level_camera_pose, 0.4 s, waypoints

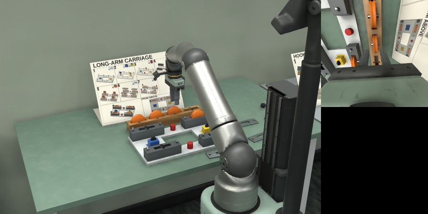R 45 850 1759, 0 100 0, -41 0 91, 32. Base. Camera 959, -1 45 89, 100 3 0
R511712690500600500459500591032 B500500500

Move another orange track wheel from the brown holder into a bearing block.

R510723690500600500459500591032
